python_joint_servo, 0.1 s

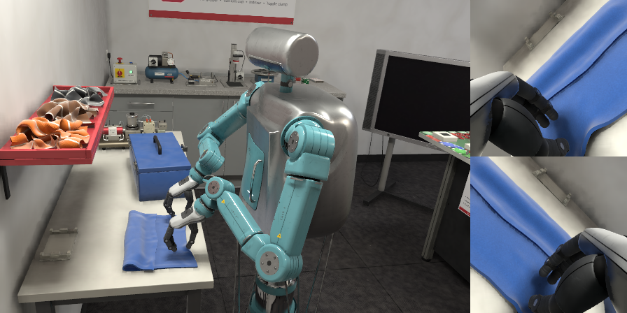R joints 38 40 -79 132 3 -93 83, 341 -120 43, 2 0 -100, 100 -1 2, 27, tips 15 26 124, 21 68 126, 4 68 126. L joints 17 22 -57 127 -9 -95 58, 348 75 42, 2 0 -100, -100 1 -2, 27, tips 15 -26 124, 21 -68 126, 4 -68 125. Torso joints 387. Base. Camera 441 1133 768, -21 -91 -37, -98 20 6
right.servo_j([0.671, 0.691, -1.387, 2.308, 0.049, -1.622, 1.440])
right.gripper.move(0.027)
right.move_thumb(0.015, 0.026, 0.124)
right.move_index(0.021, 0.068, 0.126)
right.move_middle(0.004, 0.068, 0.126)
left.servo_j([0.299, 0.385, -0.993, 2.213, -0.165, -1.658, 1.009])
left.gripper.move(0.027)
left.move_thumb(0.015, -0.026, 0.124)
left.move_index(0.021, -0.068, 0.126)
left.move_middle(0.004, -0.068, 0.125)
torso.move(0.387)
base.move(0.000, 0.000, 0.000)

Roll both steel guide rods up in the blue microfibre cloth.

right.servo_j([0.664, 0.695, -1.390, 2.299, 0.041, -1.608, 1.442])
right.move_thumb(0.015, 0.025, 0.124)
left.servo_j([0.293, 0.387, -0.997, 2.208, -0.171, -1.649, 1.013])
left.gripper.move(0.028)
left.move_thumb(0.016, -0.025, 0.124)
left.move_index(0.021, -0.068, 0.125)
left.move_middle(0.004, -0.069, 0.125)
